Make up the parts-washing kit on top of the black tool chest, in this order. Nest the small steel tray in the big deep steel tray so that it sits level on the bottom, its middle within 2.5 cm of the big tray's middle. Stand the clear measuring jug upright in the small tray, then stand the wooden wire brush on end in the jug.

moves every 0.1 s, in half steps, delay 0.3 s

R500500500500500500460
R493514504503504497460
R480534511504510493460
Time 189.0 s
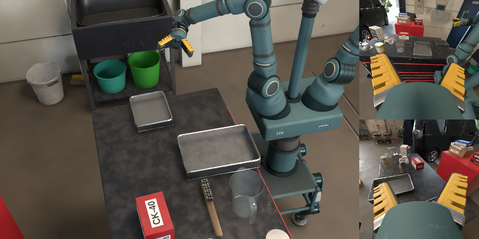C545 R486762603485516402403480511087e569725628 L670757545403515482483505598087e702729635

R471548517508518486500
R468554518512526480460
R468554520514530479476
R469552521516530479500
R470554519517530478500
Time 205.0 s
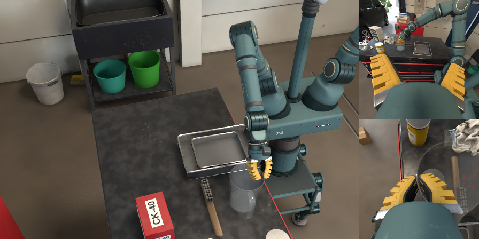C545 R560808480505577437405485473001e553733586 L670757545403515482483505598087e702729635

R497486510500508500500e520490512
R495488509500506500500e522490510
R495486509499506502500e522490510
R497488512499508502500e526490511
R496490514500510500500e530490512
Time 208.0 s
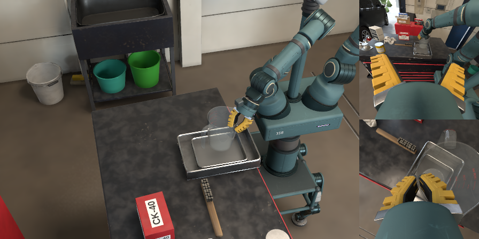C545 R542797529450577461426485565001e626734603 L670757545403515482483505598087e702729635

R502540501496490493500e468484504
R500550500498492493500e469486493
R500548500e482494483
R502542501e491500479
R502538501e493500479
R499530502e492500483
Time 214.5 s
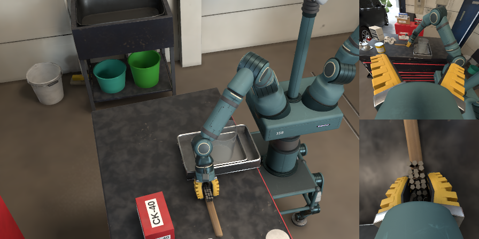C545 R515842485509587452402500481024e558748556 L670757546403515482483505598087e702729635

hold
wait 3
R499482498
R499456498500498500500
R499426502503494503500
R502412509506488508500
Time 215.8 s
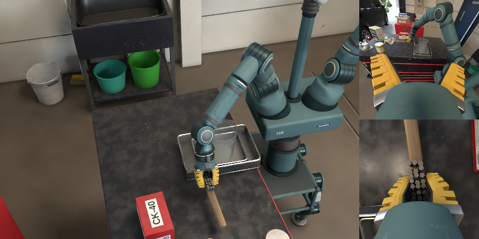C545 R515822487506591459405493470022e564740564 L670757545403515483483505598087e702729635

R502442523515474523500
R503444526515474523500
R503444528516474523500
R503444528516474523500
R503444528516474525500
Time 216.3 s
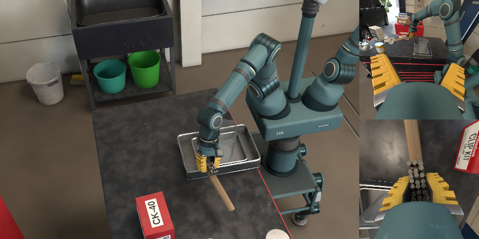C545 R515805494493596473419479445022e570735571 L670757545403515483483505598087e702729635

R502446530515474523500
R504444532516474523500
R504444532516476523500
R504446530516476523500
R504446530515474523500
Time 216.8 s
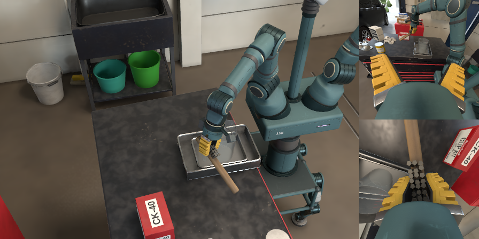C545 R516790503477596483441473424022e576730579 L670757545403515483483505598087e702729635

R504446532516474523500
R503446534516474523500
R503448534516474523500
R503448534515474523500
R503448536515476523500
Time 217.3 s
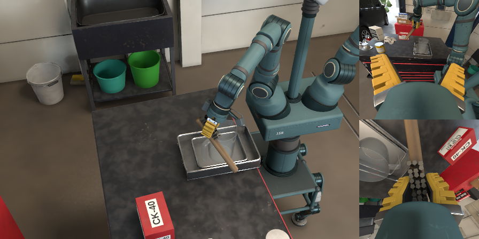C545 R517776510462592489464474410022e583727587 L670757546403515483483505598087e702729635

R504448538516476525500
R506450539516474525500
R505454541515476523500
R502458544515476521500
R503468549516476523500
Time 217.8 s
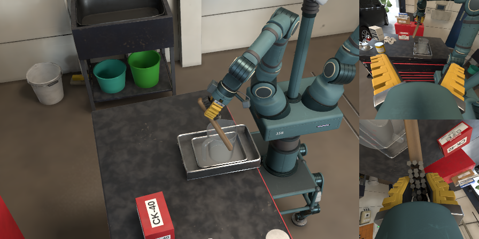C545 R518761521443581490495484401022e592725597 L670757545403515483483505598087e702729635

R505484551515476523500
R506514539510482517500
R503534519508490510500e521502520
R500530506
hold
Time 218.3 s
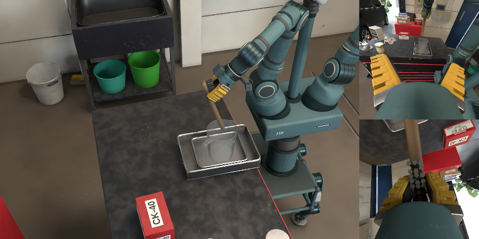C545 R519754533431571486517497401022e603726608 L670757545403515483483505598087e702729635

hold
hold
R502530499
R504562499
R506582500
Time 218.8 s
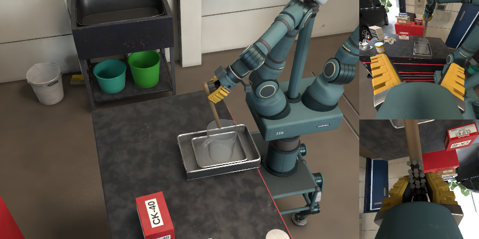C545 R519759534430570486519500402022e604726609 L670757546403515483483505598087e702729635

R506586502e513506483
R504586501e510504480
R502578501e507504475
R500572500e507506473
R500558500e505506472
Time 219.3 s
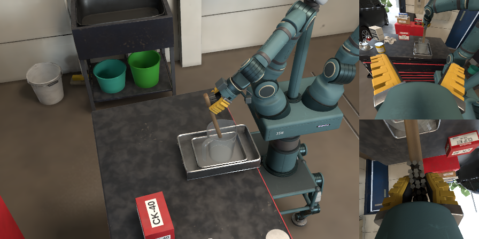C545 R520779534429569486519500402022e608727604 L670757545403515482483505598087e702729635

R500550500e505506474
R502542501e504504478
R502532501
R500524500500500500527
R500514500
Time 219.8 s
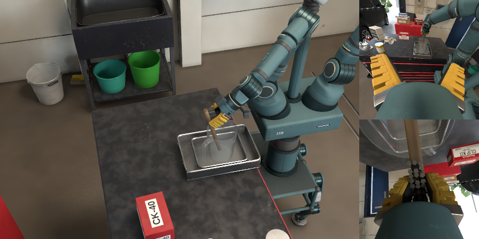C545 R520795534430570486519500402022e609729597 L670757545403516482483505598087e702729635

hold
hold
hold
hold
hold
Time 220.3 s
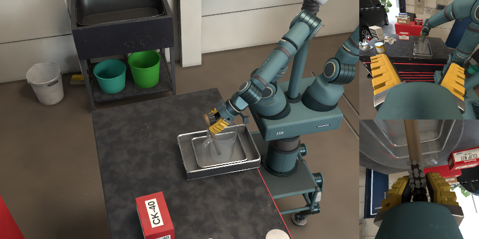C545 R520799534429570486519500402044e610729595 L670757545403515482483505598087e702729635

hold
hold
Re517508490
Re528514481
Re529516479
R504496501e527514487
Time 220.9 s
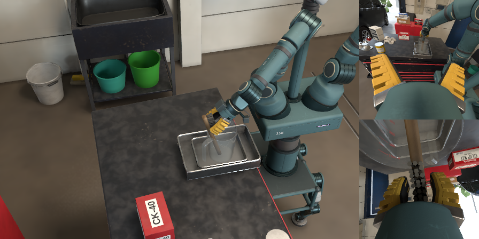C545 R520799534430570486519500402044e611730594 L670757546403516482483505598087e702729635

R519480505e530510510
R539460509
R556438513
R561422519
R553414525500500500500e545514562
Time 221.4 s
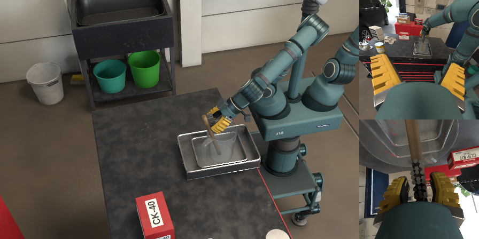C545 R526793535430570486519500402044e619733595 L670757545403516483483505598087e702729635

R542414530e540516550
R533426530e537518539
R526450526e531518523
R514474516e522514510
R505492505
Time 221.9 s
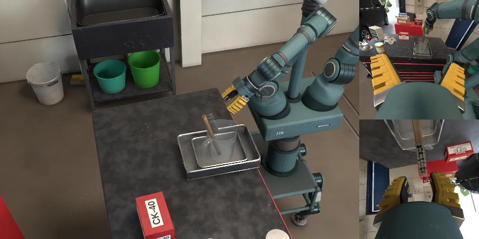C545 R538773542430570485520499402044e630736610 L670757545403515483483505598087e702729635

hold
hold
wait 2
R499502498
hold
hold
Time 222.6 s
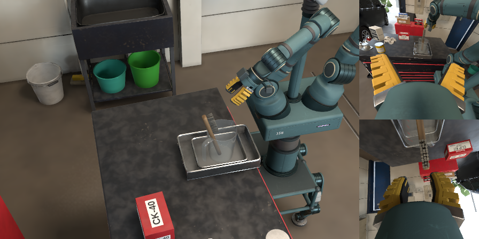C545 R540770544430570486519500402044e633738612 L670757545403515482483505598087e702729635

hold
hold
hold
hold
hold
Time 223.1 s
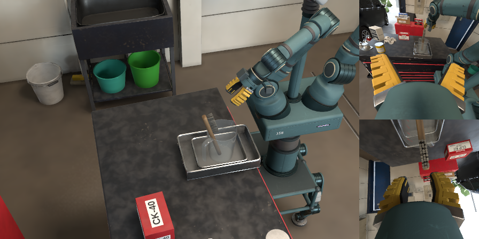C545 R540770544430570486519500402044e633738611 L670757545403515482483505598087e702729635

hold
hold
hold
hold
hold
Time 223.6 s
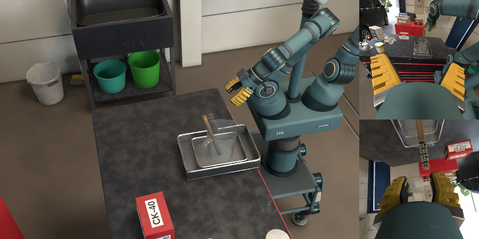C545 R540770544430570486519500402044e633738611 L670757545403515482483505598087e702729635

done
